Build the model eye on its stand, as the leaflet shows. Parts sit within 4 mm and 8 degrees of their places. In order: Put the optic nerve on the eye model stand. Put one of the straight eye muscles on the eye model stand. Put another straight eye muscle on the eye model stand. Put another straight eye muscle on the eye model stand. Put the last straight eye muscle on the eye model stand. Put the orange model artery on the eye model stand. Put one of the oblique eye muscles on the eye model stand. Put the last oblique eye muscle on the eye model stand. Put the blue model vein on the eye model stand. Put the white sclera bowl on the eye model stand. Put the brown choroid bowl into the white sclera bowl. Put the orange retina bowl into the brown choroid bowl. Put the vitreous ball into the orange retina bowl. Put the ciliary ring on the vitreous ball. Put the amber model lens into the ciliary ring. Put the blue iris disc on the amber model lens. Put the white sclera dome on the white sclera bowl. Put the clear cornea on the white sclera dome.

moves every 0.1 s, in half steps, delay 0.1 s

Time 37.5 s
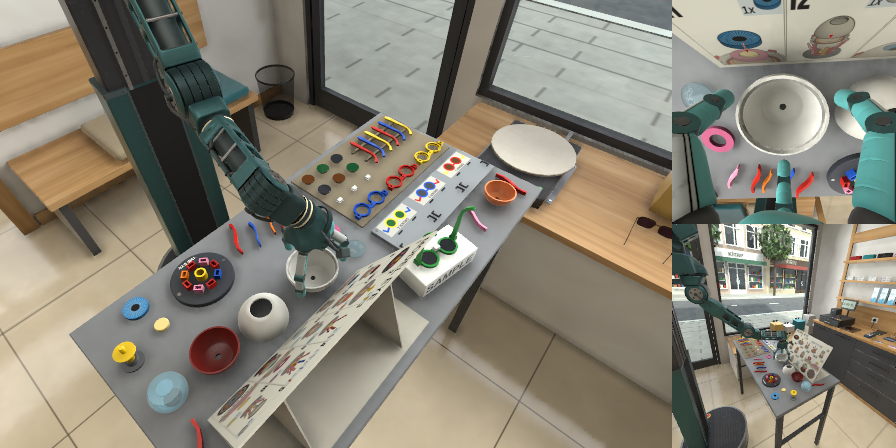C549 R489673376500600500405500470118t500434653i559534652m441534652e434601423

R478458487497474503500t500508500i489494500m510494500
R464466476497454503500t500504500i489494500m510494500
R450476466495436504500t500503500i489494500m510494500
R445480463495428504500t500504500i489494500m510494500
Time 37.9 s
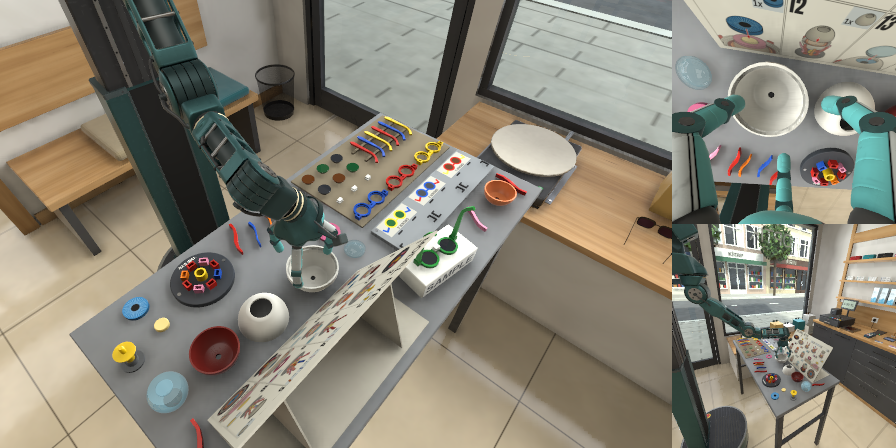C549 R482666372499600496419497441092t500443653i545526652m454527652e433597418

R442482463494426505500t500507500i490494500m510494500
R439482463493426504500t500508500i490494500m510494500
R438482464493426504500t500510500i490494500m510494500
R439484463493426504500t500512500i491495500m510494500
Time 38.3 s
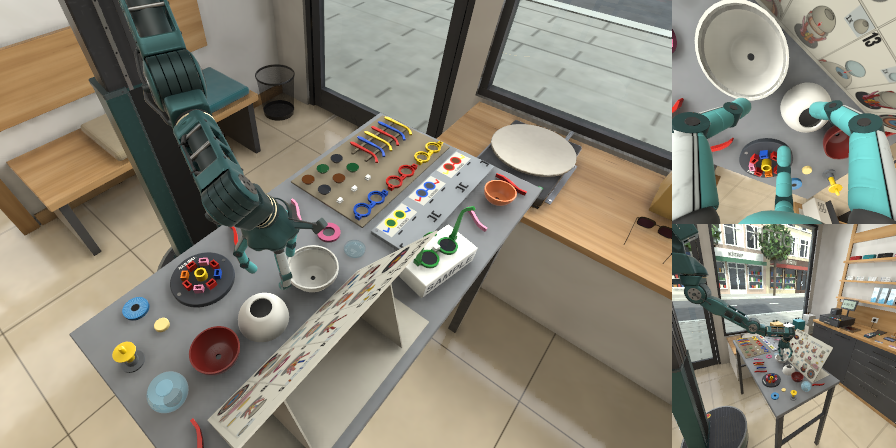C549 R469662363500600491462491408067t500452653i533519652m466520653e432588409

R438486461493426504500t500512500i496497500m505497500
R438486461491426502500t500512500i497498500m504498500
R438486461491426502500t500502499i495497499m504497499
R438486461493426504500t500505498i490494497m510494497
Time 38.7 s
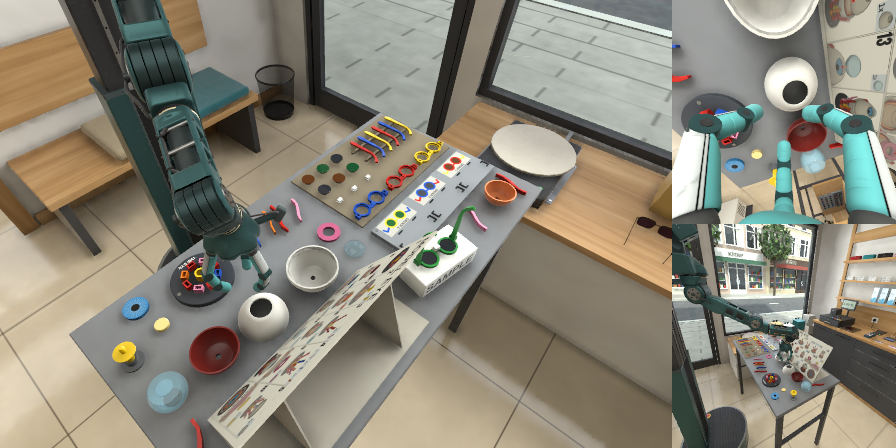C549 R454659354506599485522484404047t500465652i526515652m474515652e429581404

R439482460494426502500t500501500i499500500m501500500
R438480461495426504500t500506499i497499499m503498499
R436478462498426507500t500500501i505503502m495503502
R436476465501426507500t500501501
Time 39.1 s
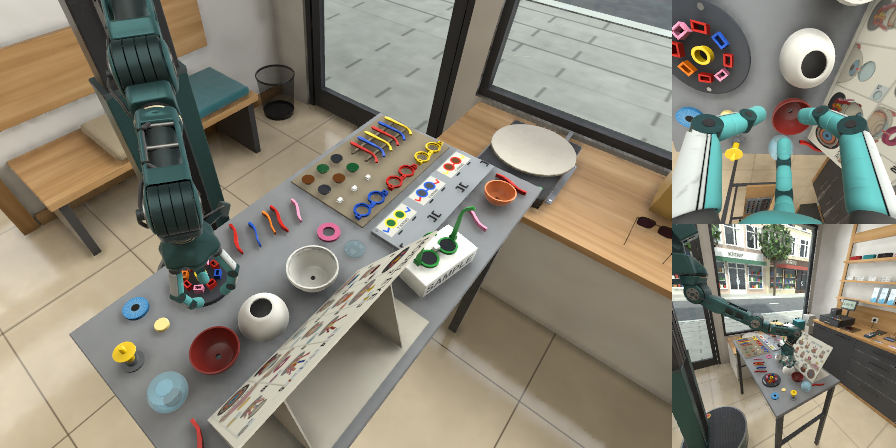C549 R442655346510599487565484426041t500469652i524514651m476514651e425579400

R439472465504428507500
R443476470504434507500m499501500
R449478475502442509500
R462486483502454509500
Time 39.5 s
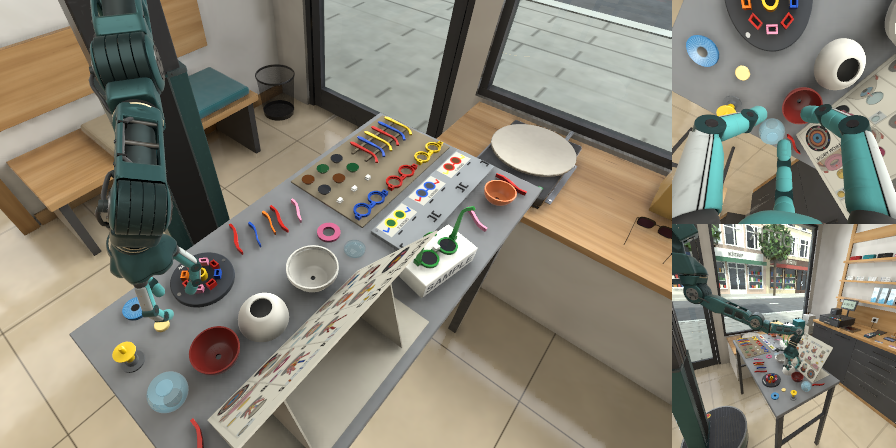C549 R429650340510599494593489465046t500469653i527516653m473516653e421578399

R473490487502468506500
R485494492500482503500
hold
hold
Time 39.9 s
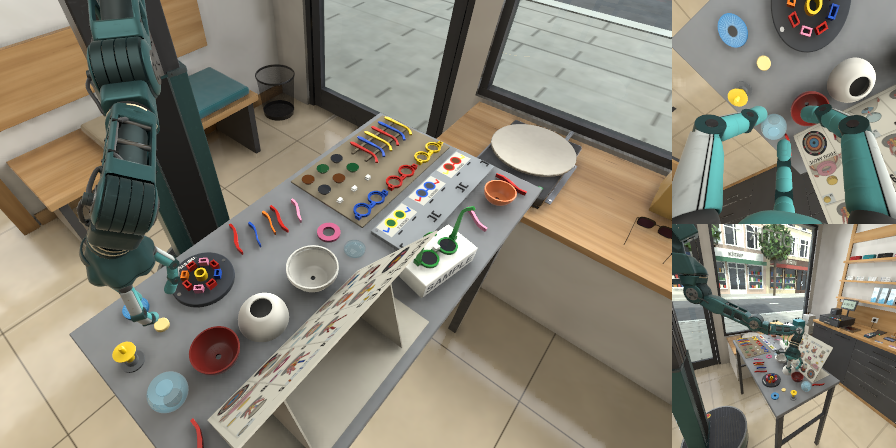C549 R425648338508600497598492480046t500469653i527516653m473516652e419579399

hold
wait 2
R500504500
R500516500e500512497
R500532500e500528497
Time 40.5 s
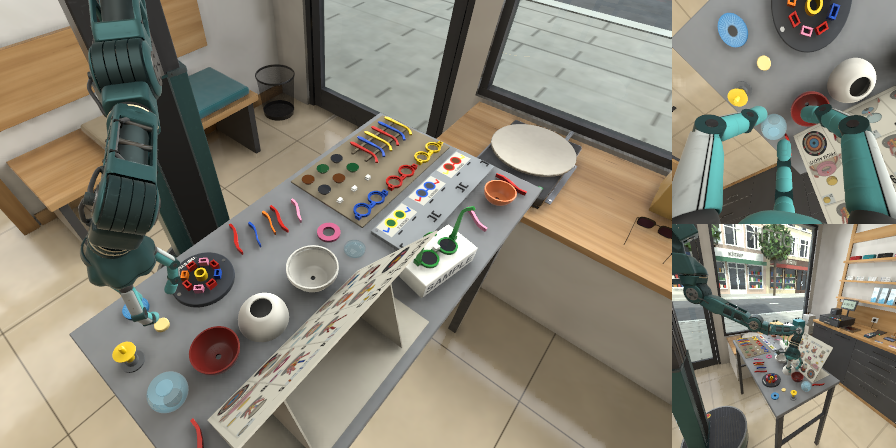C549 R425650338508600496598492480046t500469653i527516653m473516652e419580399

R500546500e502532496
R502546499e502530496
R502542499e500532497
R500536500e502536499
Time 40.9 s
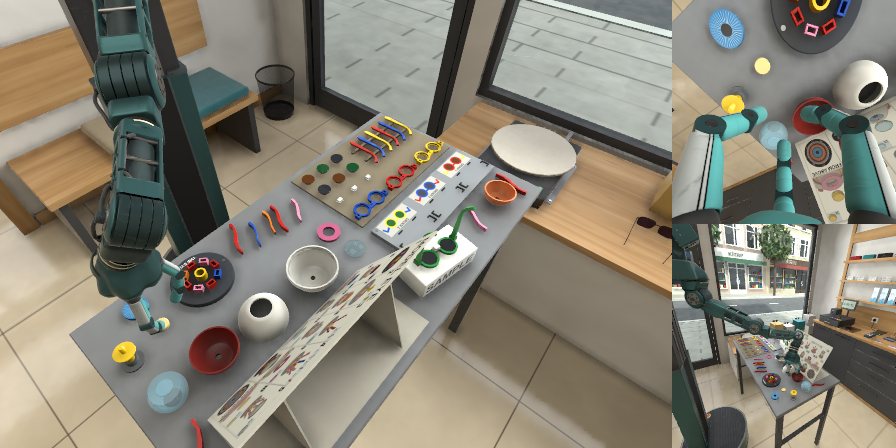C549 R425660338508600496598492480046t500469653i527516653m473516652e420587398

R500532500e500538500
R500534500e500538500
R500534500e500540500
R500524500e500546503
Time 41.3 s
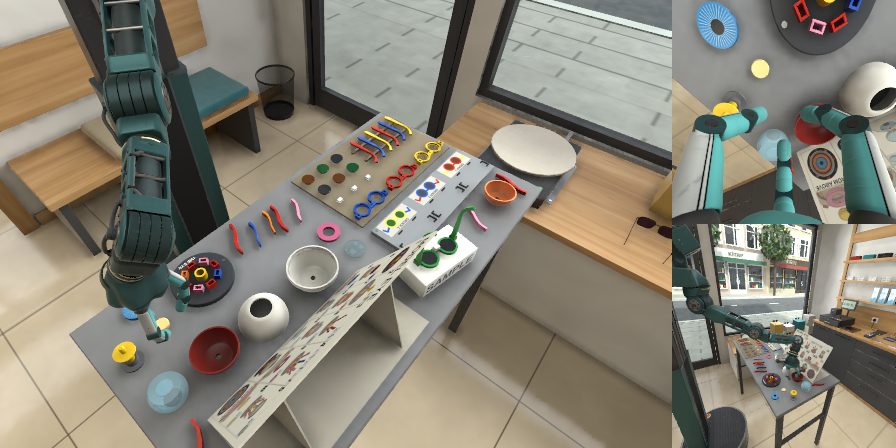C549 R425666338508600496598492480046t500469653i527516653m473516652e419595398

Re501530502
hold
hold
hold
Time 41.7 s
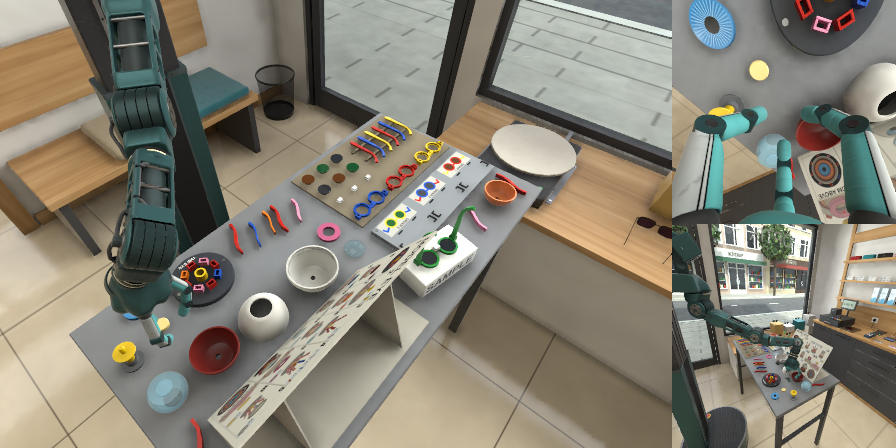C549 R425668338508600496598492480046t500469653i527516653m473516652e419599399

hold
R489498493501486502500
R474496485501472502500
R461492478500460503500
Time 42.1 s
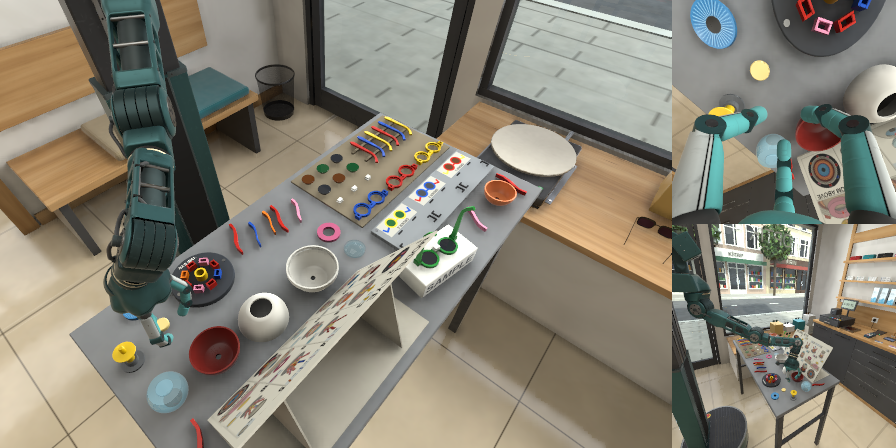C549 R424668337507600497599492486046t500469653i527516653m473516652e418600399

R452492475501450504500
R448490473501442507500
R447490472501440507500
R452494475500446506500
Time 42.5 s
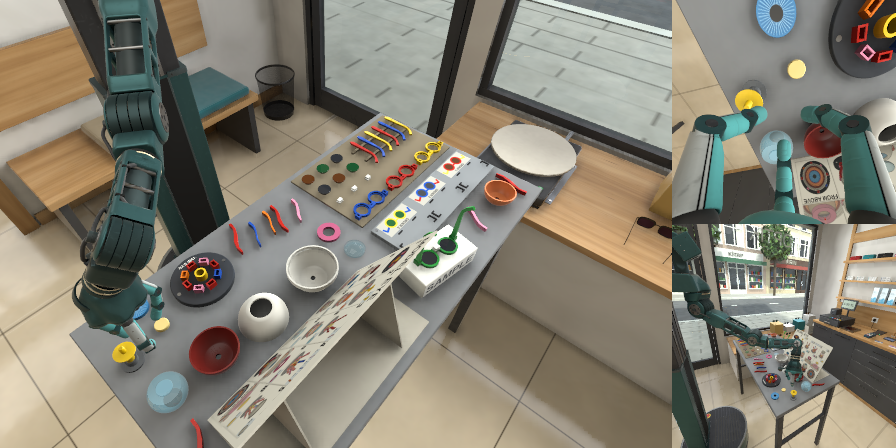C549 R412666331503600501595496530046t500469653i527516653m473516652e413604400

R461500478498454507500
R473516487498468504500
R484524493498482501500
R493520498498492501500
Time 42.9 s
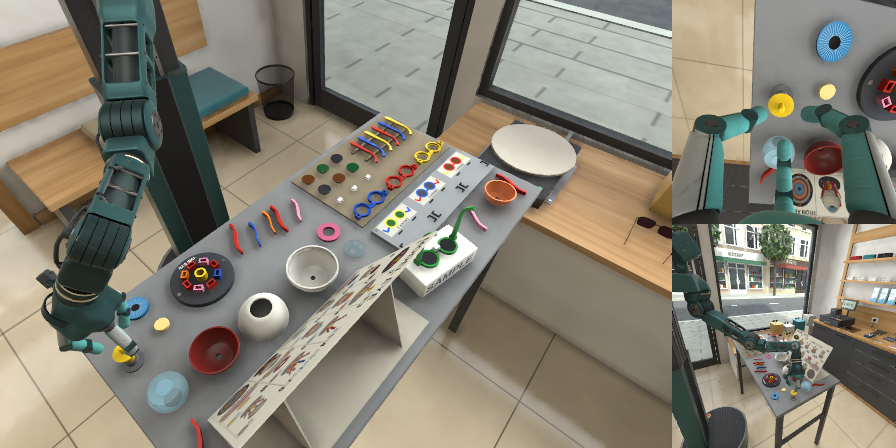C549 R406667327501600501586499552046t500469653i527516653m473516652e409607401

hold
hold
hold
R501510502
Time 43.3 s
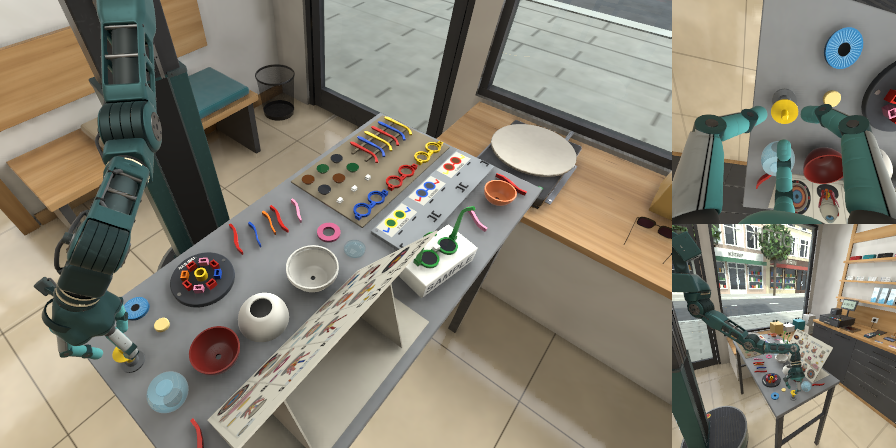C549 R405669327500600500584500554046t500469653i527516653m473516652e409608402

R501520502
R501524502
R500522500
R500518500
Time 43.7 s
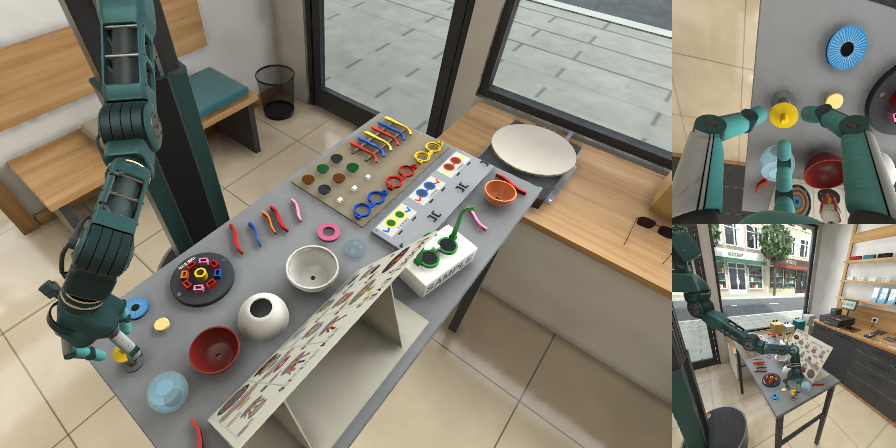C549 R405674328500600500584500553046t500469653i527516653m473516652e409608401

R500512500
R500508500
R500506500
R500504500
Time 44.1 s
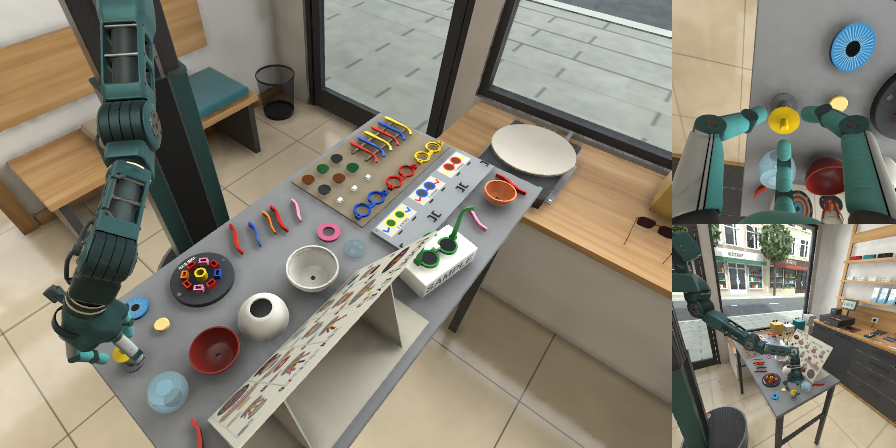C549 R405676328500600500585500553046t500469653i527516653m473516652e409607401

hold
hold
Rt500506500i495497500m504497500
hold
Rt500506500i495497500m504497500
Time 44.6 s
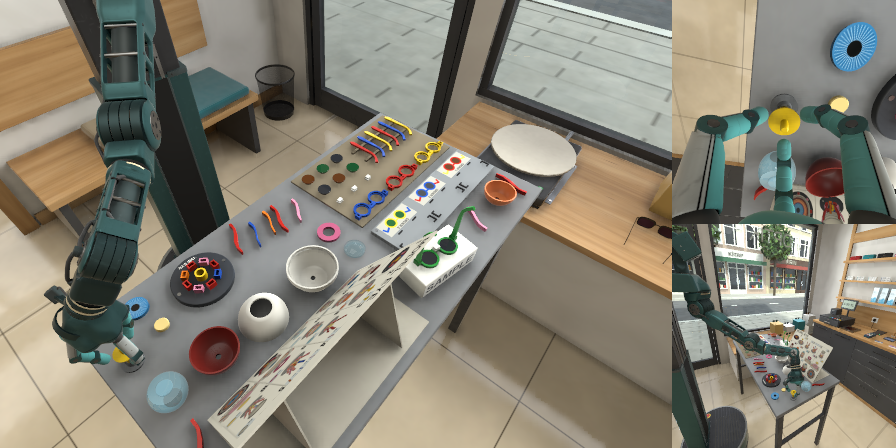C549 R405676327500600500585500553037t500474653i523513653m476514653e409607401

Rt500506500i495497500m504497500
Rt500506500i495497500m504497500
Rt500501500i499499500m504497500
Rt500502499i498499499m501500500
